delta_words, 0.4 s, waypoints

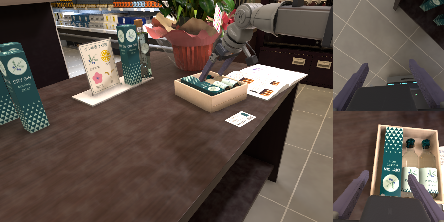R 142 278 766, -31 83 47, 83 0 55, 78. L -201 318 -291, 0 100 0, -10 0 99, 80. Camera 397, -3 47 88, 100 5 0

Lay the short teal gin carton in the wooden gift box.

R right 31 near 57 tipaway 0 L right 0 tipaway 0
